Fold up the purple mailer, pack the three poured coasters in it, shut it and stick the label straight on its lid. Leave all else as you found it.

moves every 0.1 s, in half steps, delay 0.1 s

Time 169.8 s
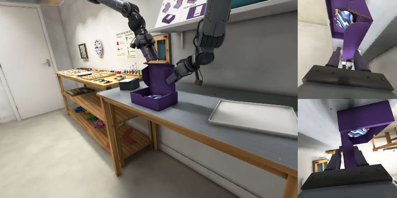C517 R525539436450557565422503437042e548438342 L506511454532587461578499562043e428412513

R532496418500504496460e501486431 L509500505
R512500416485500489460e501474431
R483510414471500481460e500466440
R460514419463500478500e497472449
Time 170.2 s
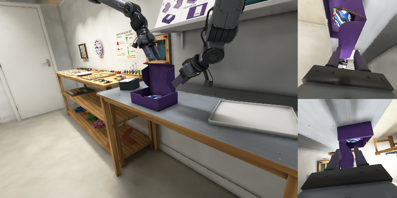C517 R527539418457568560421504438030e548433327 L507511455531587461578499562043e428412513

R449514425463500478470
R455512440469500480500
R468508457477500485500
R482504477486500493500 L501500502
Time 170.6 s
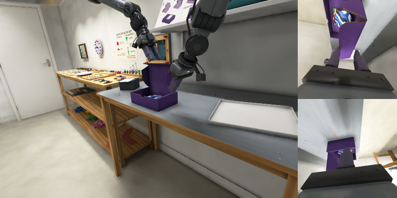C517 R519542406467584544421501438000e547430322 L507511455531587461578499562043e428412513

R491504488492500497500
hold
hold
hold
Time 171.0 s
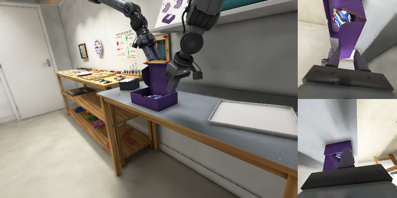C517 R517542403469587539421500438000e547429322 L507511455531587461578499562043e428412513

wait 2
L504520505500498500500
L506540509500496500500
L501544504
L495536498
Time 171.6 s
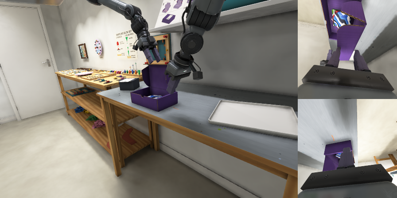C517 R517542403469587539421500438000e547429322 L508517456532587462577499563043e429416512

L475532480501500502500e505516496
Re498506494 L453538463502500506500e503512497
L444546456504500511500
L446556455507500517500
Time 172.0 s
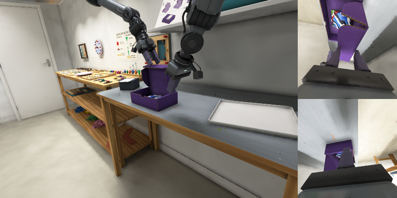C517 R517542404469587540421500438000e547429322 L505517454535587464577496564042e428416513

L456566464510500520503
L468554474514500518505
L477542481515500516500
L483534483514500514509
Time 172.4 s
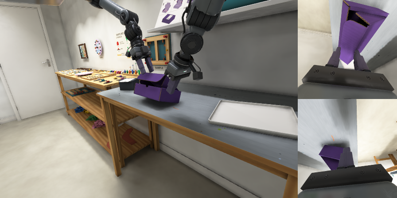C517 R517542403469587539421500438000e547430321 L496528446525593472577499564043e434420509

L487532488513500512500
L493528492511500511512e536506471
L494530496511500511500e535508469
L497532497513500510515e537512464
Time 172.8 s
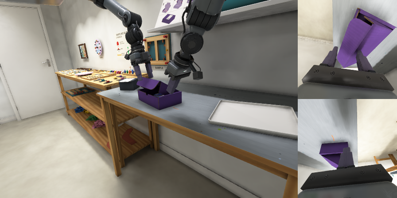C517 R517542403469587539421500438000e547430321 L493535443515597482577500564064e445423501

L496534501513500512500
L497534508513500512516
L496532512515500511500e522526470
L499528513513500512500e512536476
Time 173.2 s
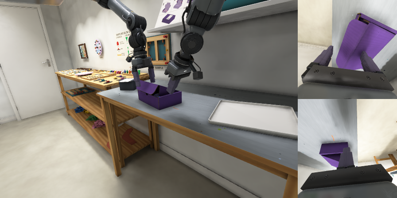C517 R517542403469587539421500438000e547430322 L492541444508599491577500564093e450425495

L498518507507500508500
L499508503
hold
hold
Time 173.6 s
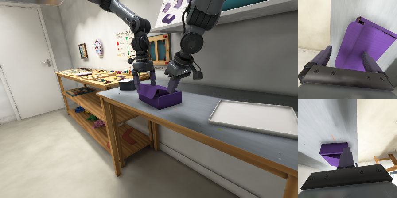C517 R517542403469587539421500438000e547430322 L492545445503600498577499564094e452430491

hold
R506508536491508495500
R513516572482514488500
R512520590477516485500
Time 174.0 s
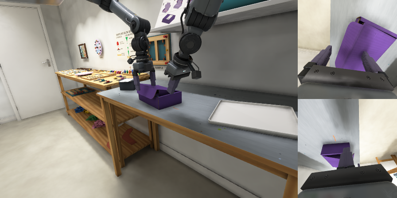C517 R518543408473589536419500441000e548431325 L492545445503600498577499564094e452430491

R510524580477516485500
R500530560482514488500
R492534540486512491500e490518577
R492530518
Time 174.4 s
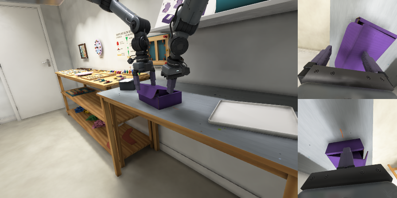C517 R519550424486596524412499452000e548436352 L492545446503600498577499564094e452430491

R497522508
R499516498
R499514498 L500502500500502500500
R499516498 L500500506500512500500
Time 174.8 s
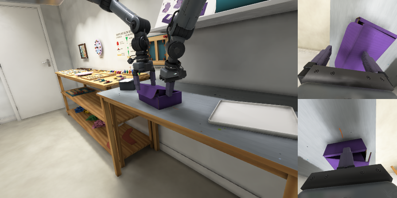C517 R518553426487596523412500452000e547438355 L492545446503600498577499564094e452430491

L501496513500520500500
L500496517500524500500
L500496517498524501500e495496509
L510496515498514501500e492508507
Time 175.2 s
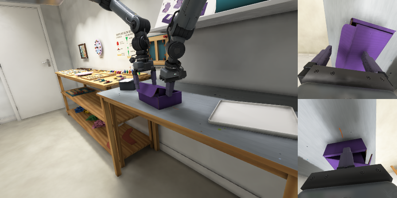C517 R518553426487596524412500452000e547438354 L492545448503600497586499551094e452428492

L519498516500504500500e496508501
L523502515e502506495
L525504514
L520506512
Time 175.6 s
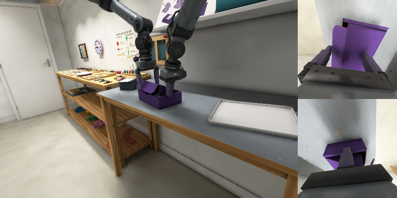C517 R518553426487596524412500452000e547438354 L497545452503600497588499548094e451429493

L514506509
L507504506
hold
hold
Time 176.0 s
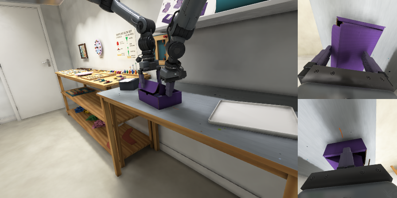C517 R518553426487596524412500452000e547438354 L500545453502600497588499548094e452430491

L507500506504500505473
L515500511505500507500
L514500507
L503502503503500501500
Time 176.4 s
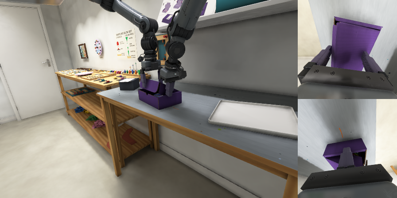C517 R518553426487596524412500452000e547438354 L502545454499600499588501548094e454430488

L498508501506500493500
L498512501507500486500
L493518498507500484500
L495522498507500486500
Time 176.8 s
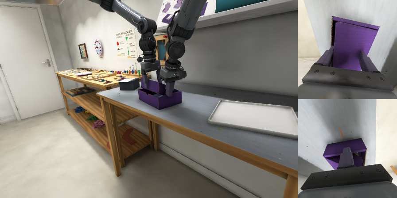C517 R518553426487596524412500452000e547438354 L502546454506600504587493548076e454430489

L495520498506500489500
L493518498503500492519
L487516494
R501512497 L482514492495500509500
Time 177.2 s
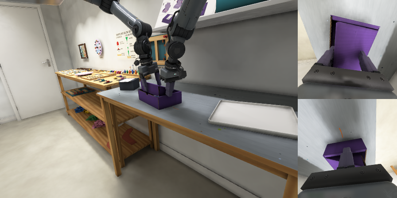C517 R518553426487596524412500452000e547438354 L501549454517598509586481547075e452432490

R502500493499500498500 L482514492493500514500
R502484488503500501500 L492510497494500511500
R483468483514500507500 L495510498494500511500
R460464486524500512500 L495512498494500511500
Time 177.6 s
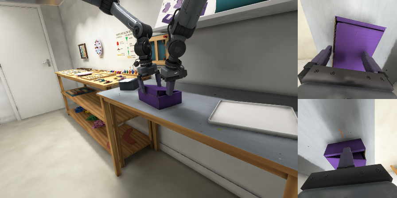C517 R518550424486596526412500452000e548437352 L499551453511599506587488548094e452434490

R446476504527500515500 L495514498
R446488528527500515500e494518474 L496514500
R463510527517500510500 L497510499
R484528515
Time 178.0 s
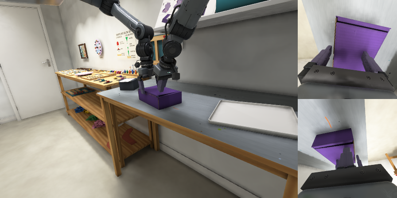C517 R508546426476587543412500452000e548438341 L499553453507600504587492548094e452435489

R497530508
R501526502 L498498501499500503460e504492499
R500518500 L498468501500500500460e505472507
R500512500 L495436504500500500460
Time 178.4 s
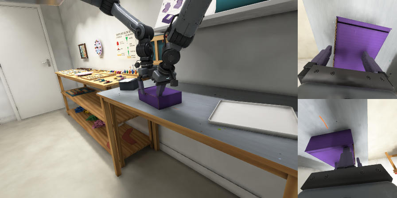C517 R507551428476586544412500452000e546443343 L499552453507600504588493548094e453435488

R500512500 L473430524500500500460
L450442543500498500460
L433464559505492496470
L428484567512484491500e442476555
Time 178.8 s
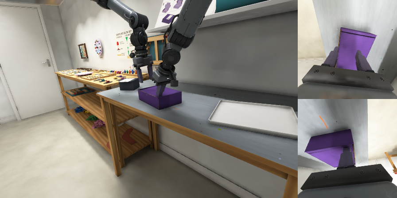C517 R507551428475586544412500452000e546443343 L492538459508600504587491549054e447424498

L425494571516478487500e438488550
L425494572519474484500e422510552
L424494573519472484500e414520549
L424492573519472484500e406524546
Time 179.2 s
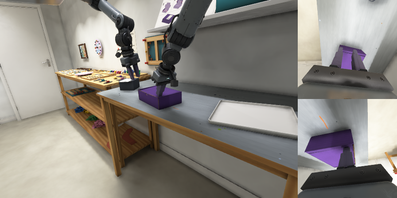C517 R507551428476586544412500452000e546443343 L475536475516597519575475561030e433423510

L424492573521472483500e409524536
L424494575521472483500e400526531
L429496577521472481500e397522523
L433502580521472481500e393520517
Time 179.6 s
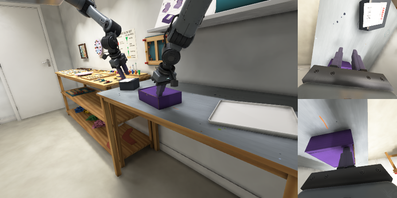C517 R507551428476586544412500452000e546443343 L457534494524589540553454571030e406429519

L446516586519472484500e407516509
L462528588519474484500e429512500
L478530575516478485500e452510499
L485524555513484489500e473510498
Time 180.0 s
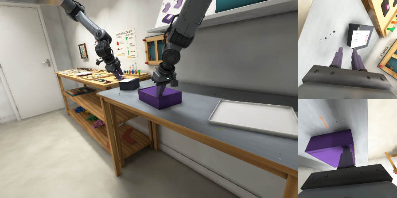C517 R507551428476586544412500452000e546443343 L448539512524579556533439572030e389432521

L494514533509492494500
L497506514503496497500
hold
L501500502500500500500
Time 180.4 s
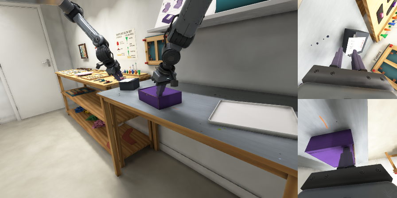C517 R507551428476586544412500452000e546443343 L447541516524576560527435571030e388432520

hold
hold
hold
Le474514495
L499500498e450526492
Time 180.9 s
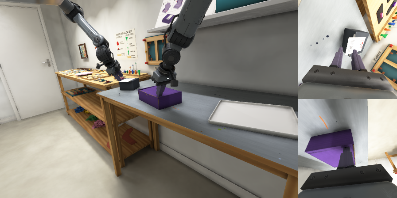C517 R507551428476586544412500452000e546443343 L447541516524576560527435571030e388432520

Le445530487
Le453530484
Le455528483
Le458528482
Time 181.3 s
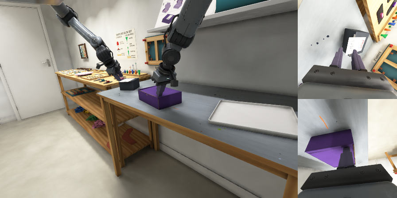C517 R507551428476586544412500452000e546443343 L447541516524576560528435571030e377439518

Le461524483
L501500502e465526482
Le466526479
Le468526478
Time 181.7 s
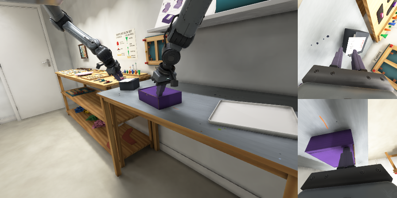C517 R507551428476586544412500452000e546443343 L448541516524576560528436571030e367447512

Le472526477
Le473528474
Le473528474
Le474528474
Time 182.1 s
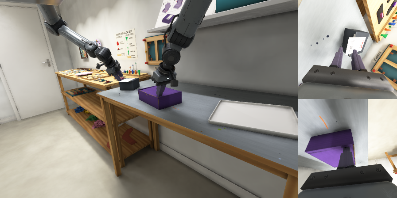C517 R507551428476586544412500452000e546443343 L447541516524576560528436571030e360453507

Le477530470
Le478532466
Le479534463
Le481536462
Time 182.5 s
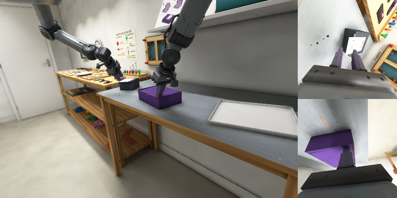C517 R507551428476586544412500452000e546443343 L447541516524577560528436571030e355460499

Le482536460
Le484538453
Le486540448
L500500500e488540447
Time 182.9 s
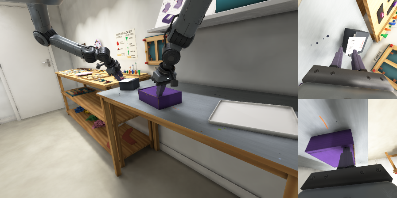C517 R507551428476586544412500452000e546443343 L448541516524577560528436571030e352466492

Le493526466
hold
L499498503
hold
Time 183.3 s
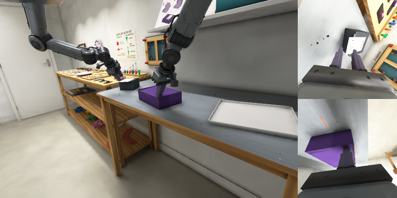C517 R507551428476586544412500452000e546443343 L448541516524576560528435571030e350472484

hold
L504512511515502494500
L506522521530502490500
L507524528538500487500
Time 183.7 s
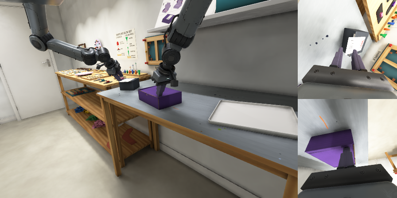C517 R507551428476586544412500452000e546443343 L448542517526573563527432568030e352472486

L508522525537500485500
L508518527532500488500
L509516529522500491500
L509512522511500496500
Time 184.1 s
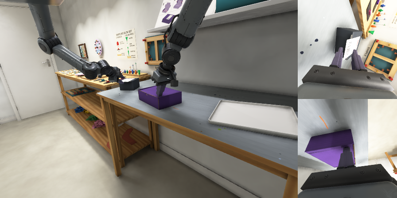C517 R507551428476586544412500452000e546443343 L450547523532552579519414548030e361478484

L506508515504500499496
L501504508
hold
L498500501
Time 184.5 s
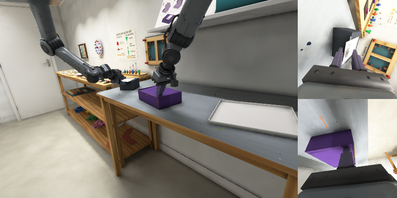C517 R507551428476586544412500452000e546443343 L452549526533547582517412543030e364480483

L498500501501500502496
hold
L500500500500500500496
hold
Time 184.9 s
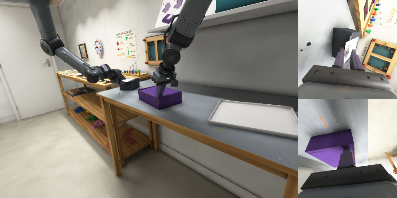C517 R507551428476586544412500452000e546443343 L451549526533547582518412543022e364480483

L499500503500500500496
hold
L499498503500500500496
hold
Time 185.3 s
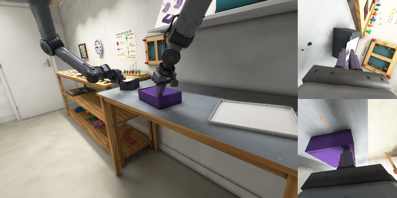C517 R507551428476586544412500452000e546443343 L451549526533547582518412543014e364480483

L500500504500500500497
hold
L500500506500500500497
hold
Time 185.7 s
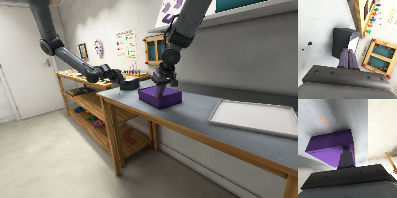C517 R507551428476586544412500452000e546443343 L451548526533547582517411543005e364480483

L499508503
L497498497
L496480491
L490450476
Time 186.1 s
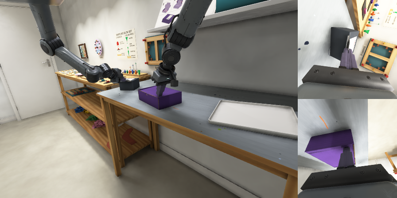C517 R507551428476586544412500452000e546443343 L451546526533545583517411542000e363479483

L488424464e470488499
L504424455498504501500e476506471
L524440441500508500500e485528441
L545468429502516499500e496540424
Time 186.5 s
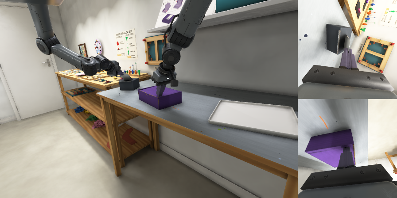C517 R507551428476586544412500452000e546443343 L451533519534547581518412544000e359478481

L561490425502522499500e505538431
L566500422500524500500e517528455
L568502422500526500500
L568504422500526500500
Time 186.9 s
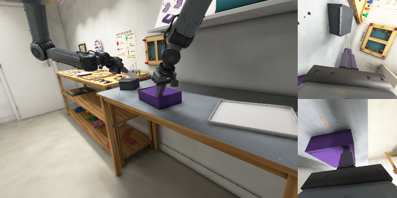C517 R507551428476586544412500452000e546443343 L465529501547547574526412540000e361487467

L565506420500526500500
L565504420500526500500
L565504419500526500500
L564506417500526500500e532510489
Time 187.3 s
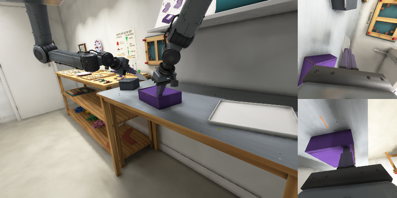C517 R507551428476586544412500452000e546443343 L478530485559547565532412535000e366490463

L559506416500526500500e531510492
L558506417500526500500
L556506413500526500500
L554506414500524500500
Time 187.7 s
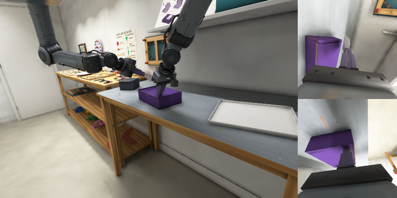C517 R507551428476586544412500452000e546443343 L491531467571547553538412528000e373492460

L552506415500518500500
L541506430498510501500
L531504449
L517502472
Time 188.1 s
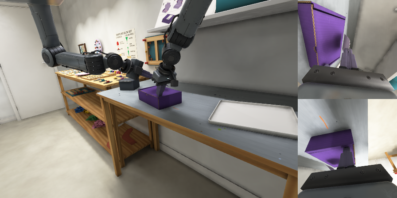C517 R507551428476586544412500452000e546443343 L502532449577547543542412523000e382495452

L507500486
hold
hold
hold
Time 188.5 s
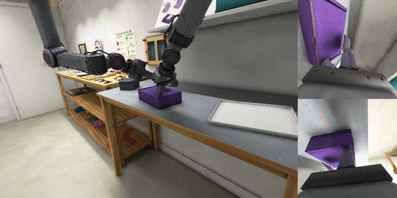C517 R507551428476586544412500452000e546443343 L505533444577548542542412523000e385496449

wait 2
L501514504
L504526505
L500528500
L492528497
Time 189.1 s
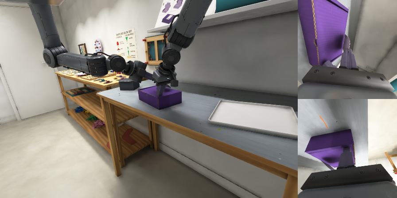C517 R507551428476586544412500452000e546443343 L506536445577548542542412523000e385496449

L487534494
L487536494
L487538494e498500501
L487536494
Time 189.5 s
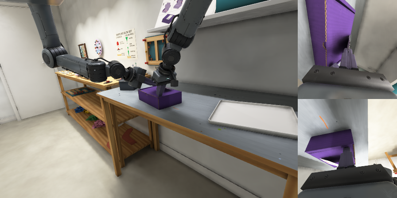C517 R507551428476586544412500452000e546443343 L504542444577547542542412523000e384496448

L488530496
L491522495500500500514
L494514496
hold
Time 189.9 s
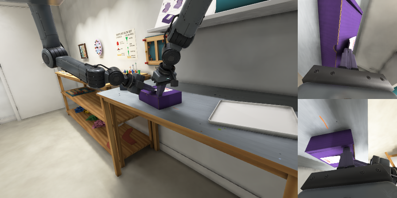C517 R507551428476586544412500452000e546443343 L502549443577547543541412522000e385496447

hold
hold
hold
L492502497
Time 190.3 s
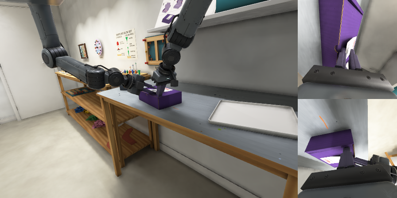C517 R507551428475586544412500452000e546443343 L502549443577547543541412522014e384496447

L481496490
L469488482
L470482484
L474482489
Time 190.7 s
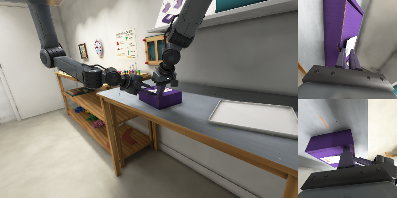C517 R507551428476586544412500452000e546443343 L498548441577547542542412523014e382496446

L484490493
hold
hold
L526494522492500512496
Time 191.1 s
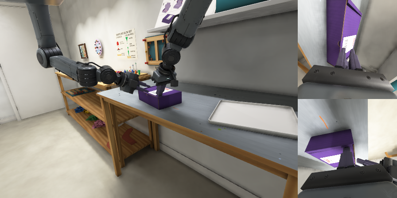C517 R507551428476586544412500452000e546443343 L495546439577547542542412523014e379496446

L553488541486500525500
L571488549490500519500
R499512498 L573498544
L575506543500500500497
